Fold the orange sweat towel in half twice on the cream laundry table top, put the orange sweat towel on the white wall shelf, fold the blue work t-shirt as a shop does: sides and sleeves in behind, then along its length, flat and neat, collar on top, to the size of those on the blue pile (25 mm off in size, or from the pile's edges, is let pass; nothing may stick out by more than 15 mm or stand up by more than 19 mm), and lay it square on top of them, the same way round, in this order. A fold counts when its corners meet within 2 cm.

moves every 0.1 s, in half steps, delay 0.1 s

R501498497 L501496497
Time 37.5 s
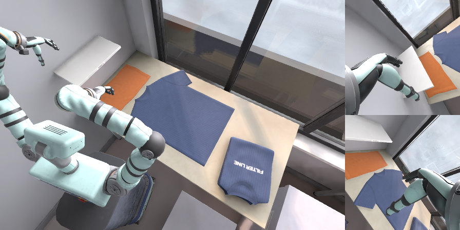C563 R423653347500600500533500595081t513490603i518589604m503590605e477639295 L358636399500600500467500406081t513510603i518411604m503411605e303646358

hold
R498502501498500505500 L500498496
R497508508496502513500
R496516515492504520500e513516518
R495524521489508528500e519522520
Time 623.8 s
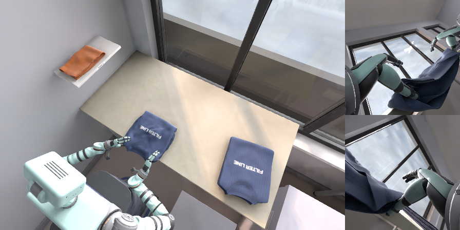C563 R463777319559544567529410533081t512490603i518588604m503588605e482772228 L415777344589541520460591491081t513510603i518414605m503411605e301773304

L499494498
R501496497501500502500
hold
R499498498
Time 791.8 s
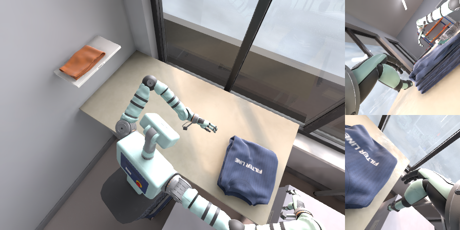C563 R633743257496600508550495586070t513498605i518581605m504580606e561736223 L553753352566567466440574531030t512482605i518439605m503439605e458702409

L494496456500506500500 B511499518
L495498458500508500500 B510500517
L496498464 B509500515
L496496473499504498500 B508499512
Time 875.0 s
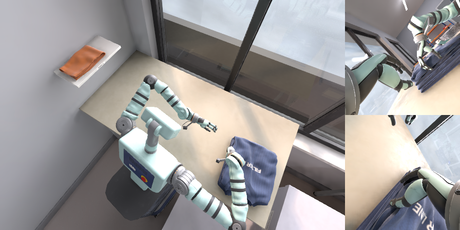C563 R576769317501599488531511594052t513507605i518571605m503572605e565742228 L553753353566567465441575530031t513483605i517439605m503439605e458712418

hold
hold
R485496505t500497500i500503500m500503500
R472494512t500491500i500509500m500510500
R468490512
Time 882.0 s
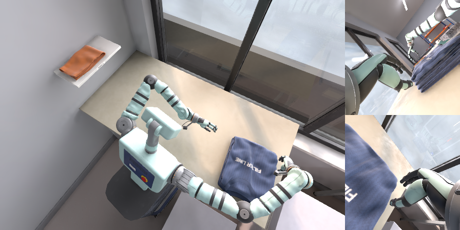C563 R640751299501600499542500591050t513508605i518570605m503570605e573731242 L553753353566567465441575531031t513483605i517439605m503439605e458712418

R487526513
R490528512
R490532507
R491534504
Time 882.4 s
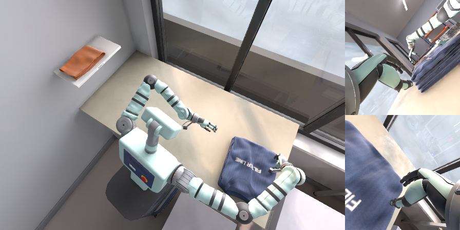C563 R638757303501600500542500591050t513508605i518571605m503571605e573735241 L553753353566567465441575531031t513483605i517439605m503439605e458712418

R493534504
R494530501
R496518500
hold
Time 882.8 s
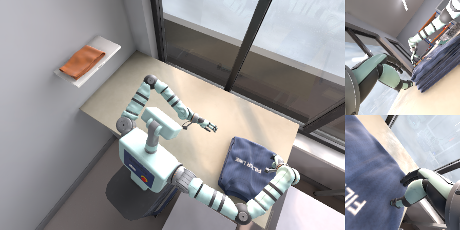C563 R637765304501600500542500591050t513508605i518571605m503571605e572740239 L553753353566567465441575531031t513483605i517439605m503439605e458712418

hold
hold
hold
R496500497501500502500
R498500496
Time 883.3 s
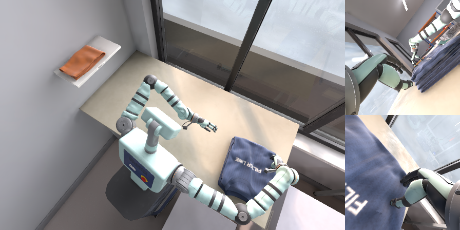C563 R637766304500600500542500591050t513508605i518571605m503570605e573740239 L553753353566567465441575530031t513483605i517439605m503439605e458712418

R499500498t500500499m501500500
hold
R496500497
Rm500501500
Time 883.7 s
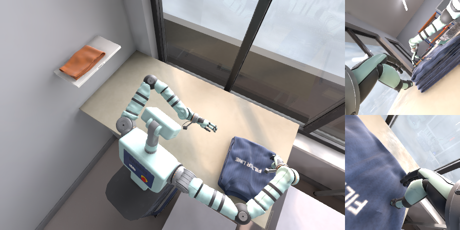C563 R638767304500600501542500591050t513508604i518571605m504570605e573740240 L553753353566567465441575530031t513483605i517439605m503439605e458712418

R495500498
hold
R496500500
R496502500t500500501i500499500
Rm499500500
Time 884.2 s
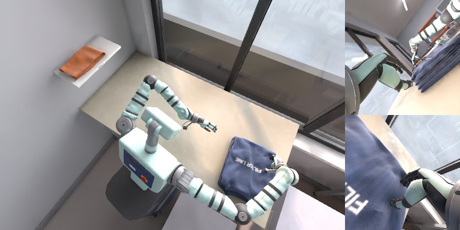C563 R637767304500600501542500591050t512508604i518571605m504571605e573741239 L553753353566567465441575531031t513483605i517439605m503439605e458712418

hold
R495500498498500501500
R495502498t501501500
Ri501501499m500501500
hold
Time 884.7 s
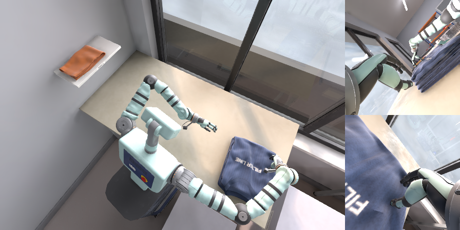C563 R637767304500600500543500591050t513508604i518571605m504571605e573740239 L553753353566567465441575531031t513483605i517439605m503439605e458712418

Ri501501500
hold
Rt502500500
Rm501500500
hold
Rm501500501
Ri500500501
R496486497
R495470498m500501500
R493460499
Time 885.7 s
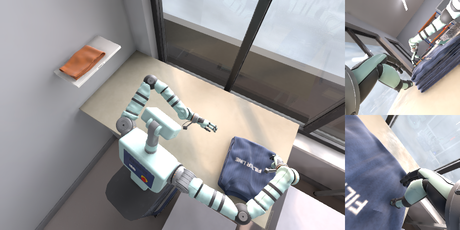C563 R637766304499600500542500591050t513508605i518571606m504571606e573740240 L553753353566567465441575530031t513483605i517439605m503439605e458712418

R488458499t499500500m499500500
R479458499t499500500
R471462501
R462466504
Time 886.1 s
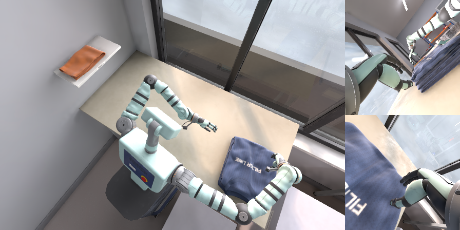C563 R635757304500600500543500591050t513508605i518571606m503571606e572736240 L553753353566567465441575531031t513483605i517439605m503439605e458712418

R453472505
R451476504
R453480504
R468488503
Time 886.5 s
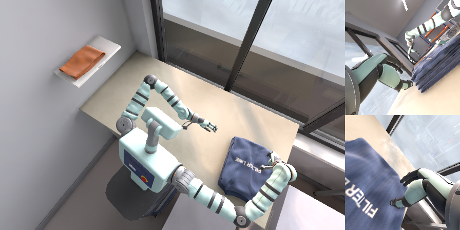C563 R626752305500600500543500590050t513508605i518571606m503571606e571738237 L553753353566567465441575531031t513483605i517439605m503439605e458712418

hold
hold
hold
hold
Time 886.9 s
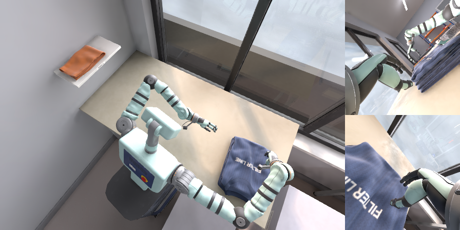C563 R623751306499600500542500591050t513508605i518571606m503571606e570739236 L553753353566567465441575530031t513483605i517439605m503439605e458712418

hold
hold
R499496498
hold
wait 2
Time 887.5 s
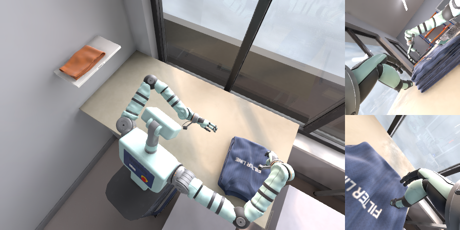C563 R624751305499600500542500591050t513508605i518571606m503571606e570738236 L553753353566567465441575531031t513483605i517439605m503439605e458712418

R475496508t500505500i500497500m500495500
R454496516502498499500
R447498520502496499500t500505500m500494500
R445502520500496500500t500504500i500495500
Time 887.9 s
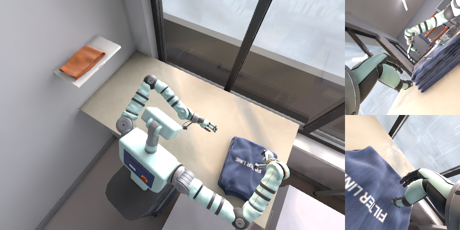C563 R618751308500600500542500591043t513512605i518568606m503567606e569740235 L553753353566567465441575531031t513483605i517439605m503439605e458712418

R448504521i500498499m500498499
R452506520500496500500t500508499i500494499m500497499
R457506517t500501500i500498500m500499500
R465508515500496500500
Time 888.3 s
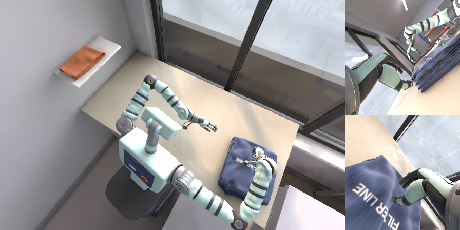C563 R606753313501600500539500592032t513518604i518563605m503563605e568742233 L553753353566567465441575530031t513483605i517439605m503439605e458712418

R474514511m500501500
R479518508501498502500
R485526505
R489534505
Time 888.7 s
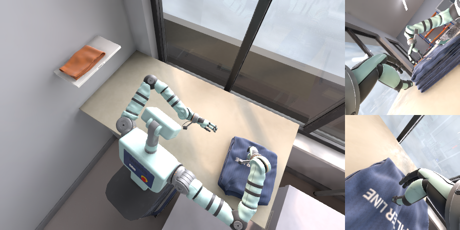C563 R602758315500600500538500593035t513516605i518563606m503563605e568745232 L553753353566567465441575531031t513483605i517439605m503439605e458712418

R491540504
R495536503
R496520500
hold
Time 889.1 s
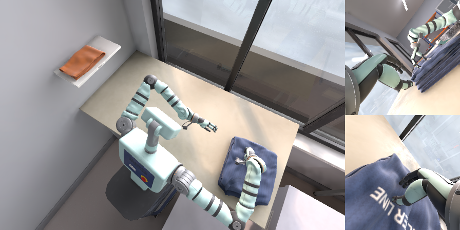C563 R601766316500600500538500593035t513516605i518563606m503563605e567748231 L553753353566567465441575531031t513483605i517439605m503439605e458712418

R497498499
R497498499t500499500i500501500
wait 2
Rm501501501
R499498498
hold
Ri500501499
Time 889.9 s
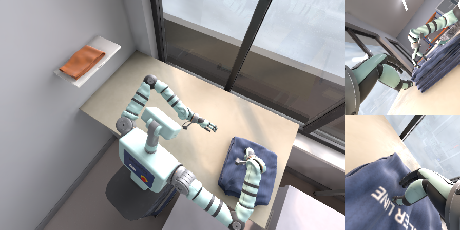C563 R601767316500600500538500593036t513515604i518564606m504564606e567749231 L553753353566567465441575531031t513483605i517439605m503439605e458712418

hold
Rm499500500
R496498502t499499500
R496500502i499500500
R498502501i499500501
Rm500501500
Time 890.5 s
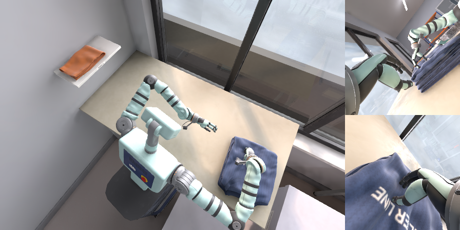C563 R601767316500600500538500593036t512515604i518564604m503563605e567749231 L553753353566567465441575531031t513483605i517439605m503439605e458712418

hold
R497500499
R497502499i501501500
hold
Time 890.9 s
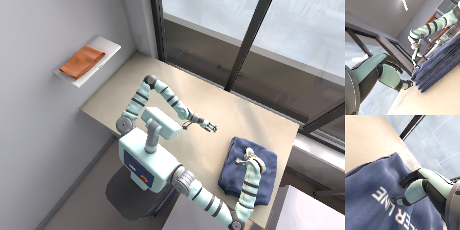C563 R601767316500600500538499593036t512515604i517563605m503563605e567749231 L553753353566567465441575531031t513483605i517439605m503439605e458712418

Rt501500500m500502501
hold
R497502499
hold
Rm500502501
hold
Rm500503501
R498502501
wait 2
R497486499498500501500t500497500i500504500m500506500
R496470497t500492500i501509500m500511500
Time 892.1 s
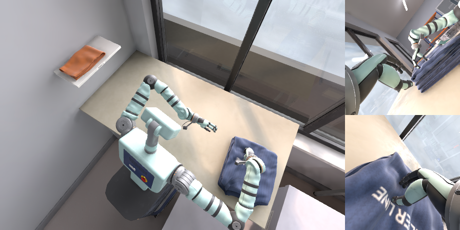C563 R601767316500600500538500593038t513514604i518564605m504565605e567749231 L553753353566567465441575531031t513483605i517439605m503439605e458712418

R495462498t500492500i501510500m500511500
R491458496t500496500i500505500m500504500
R484456495i499500500m500499500
R475458495m500497500
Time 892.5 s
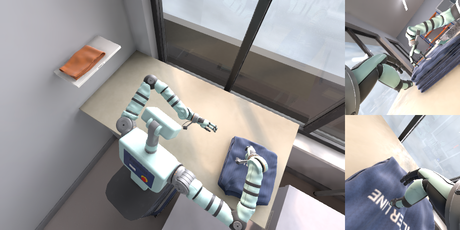C563 R600759315500600500538500593053t513508604i518573605m503574605e567746231 L553753353566567465441575531031t513483605i517439605m503439605e458712418

R468464494i500498500
R465466493
R462470495m500499500
R464476495
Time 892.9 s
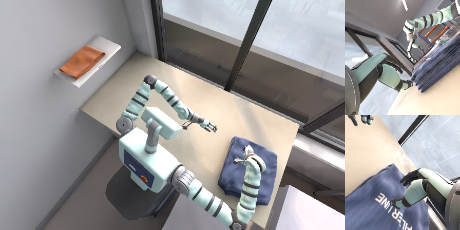C563 R594752314500600500538500593050t513508604i518571605m503571605e567743231 L553753353566567465441575531031t513483605i517439605m503439605e458712418

R478486495
R490494498
hold
hold
R488500508498498501500t500503500i500497500m500497500
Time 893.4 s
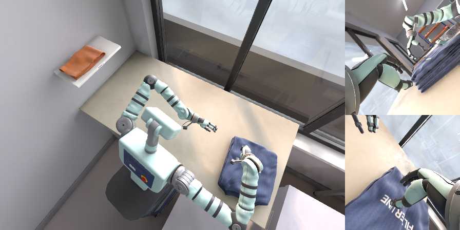C563 R590750313500600500538500593050t513508604i518571605m504571605e566742230 L553753353566567465441575530031t513483605i517439605m503439605e458712418

R481506516t500508500i500491500m500492500
R479512520500496500500t500505500i500494500m500494500
R479514517t500506500m500498500
R484516512502496499500t500501500i500498500m500498500
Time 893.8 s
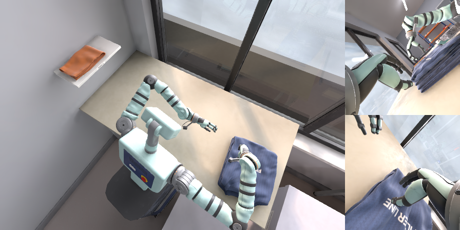C563 R587752316500600499536501593039t513513605i518564605m504565605e567741231 L553753353566567465441575531031t513483605i517439605m503439605e458712418

R489520510t500504500i500495500m500495500
R493522508t500504500i500495500
R494524505t500504500m500496500
R497526504t500504499i500497499
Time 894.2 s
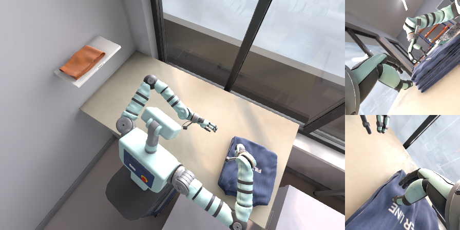C563 R585757319500600500534500594031t513517605i518560605m504561605e567743231 L553753353566567465441575531031t513483605i517439605m503439605e458712418

R499526503t500510498i500493499m500496499
R496526502t500501500i500499500m500499500
R496524500i500502501
R497512499
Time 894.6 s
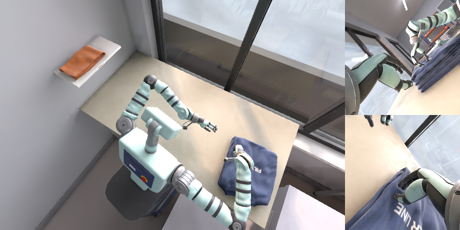C563 R585764320500600500534500594020t513524604i518555605m504557605e566746230 L553753353566567465441575531031t513483605i517439605m503439605e458712418

Rm500501500
Ri500501500
Rm500501500
Rt500498501
R497500499m500501500
hold
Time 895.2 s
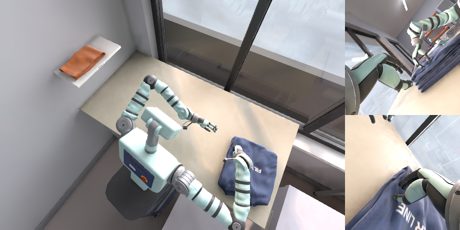C563 R585766320500600500534500594025t513521604i518558605m504558605e566747230 L553753353566567465441575530031t513483605i517439605m503439605e458712418

hold
R496498497t500499500
R496500497
R499500498
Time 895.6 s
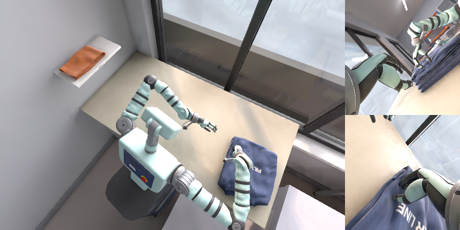C563 R585767320500600500534500594026t513520605i518558605m504559605e566747230 L553753353566567465441575531031t513483605i517439605m503439605e458712418

hold
R499498498t499498500
R499500498
hold
hold
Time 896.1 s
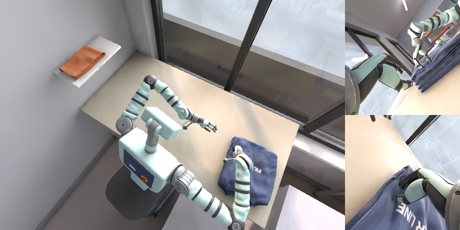C563 R586767320500600500534500594026t513520605i518558605m504559605e566747229 L553753353566567465441575530031t513483605i517439605m503439605e458712418

R497500499m499500501
Rt499498500
R499500498
hold
Rt500499499m500501500
hold
Rm501501500
Rt499498500
Ri500499500m501500500
R497496499t500500501i500498500m500499500
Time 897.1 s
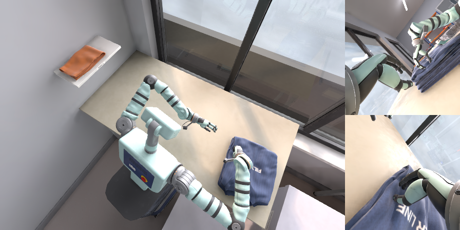C563 R586767320500600500534500594026t513520603i518558605m504559605e566748229 L553753353566567465441575531031t513483605i517439605m503439605e458712418

R497484499t500499501i500500499m500501500
R497470499t500496501i500505500m500505500
R498462496t500494500i500508500m500507500
R497458495t500494500
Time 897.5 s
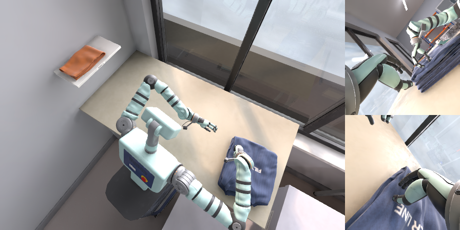C563 R586763319500600500534500594030t513518604i518560605m504561605e566746230 L553753353566567465441575531031t513483605i517439605m503439605e458712418

R498456492i500504500
R502458486500502500500
R504460480500504500500
R505462475
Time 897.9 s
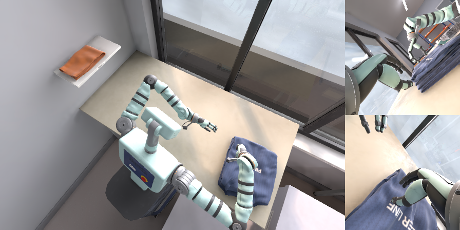C563 R587755317500600500535500594040t513513604i518565605m504565605e566743230 L553753353566567465441575530031t513483605i517439605m503439605e458712418

R505466473500502500500
R504472476500502500500
R502482486500502500500
hold
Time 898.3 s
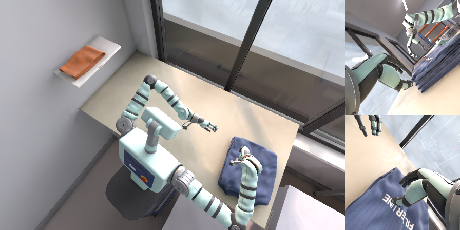C563 R588749312500600500537500593040t513513604i518566605m504565605e565743229 L553753353566567465441575531031t513483605i517439605m503439605e458712418

hold
hold
R513498496t500506500i500494500m500495500
R531498491500502500500t500511500i500489500m500490500
R539498489t500504500i500498500m500499500
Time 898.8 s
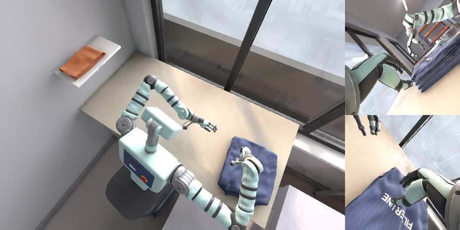C563 R590749311500600500537500593037t513514604i518564605m504564605e565743229 L553753353566567465441575530031t513483605i517439605m503439605e458712418

R542496490499502498500i500499500m500499500
R545496491499502498500t500503500i500496500m500496500
R547498490499502498500i500495500m500495500
R548498489499504498500t500504500m500496500
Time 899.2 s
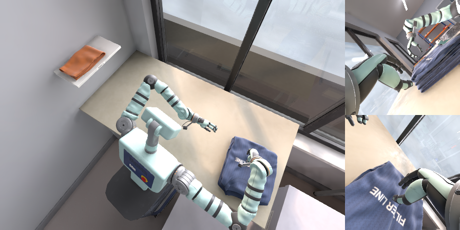C563 R600749309499600500539500592027t513519604i518558605m504559605e566742230 L553753353566567465441575531031t513483605i517439605m503439605e458712418

R550500488t500504499i500497499m500498499
R550500488t501510497i499493498m500496498
R550500488501502497500t500501500i500499500m500499500
R550500488501504497500t500504499i500497499m500499500
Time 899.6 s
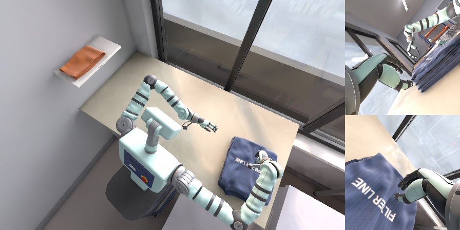C563 R612749307499600499540501592014t513526603i518552604m504554604e568740232 L553753353566567466441575530031t513483605i517439605m503439605e458712418

R550502488499504498500t499496501i500504501m500502501
R551502490i500503501
R551504490
R553510489t500498501
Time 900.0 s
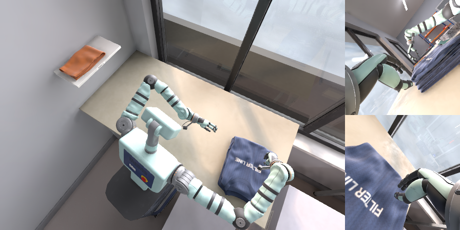C563 R626751304499600499542501591016t513525604i518554605m504555605e570735236 L553753353566567466441575530031t513483605i517439605m503439605e458712418

R552514488
R542518490
R530522492
R515528495
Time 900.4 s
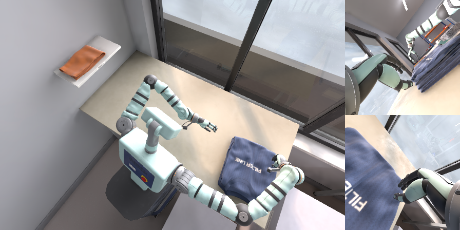C563 R636755303499600499542501591018t513524605i518554605m504555605e571731240 L553753353566567466441575530031t513483605i517439605m503439605e458712418

R504532498
R497538499
R495538498
R495522498500502500500
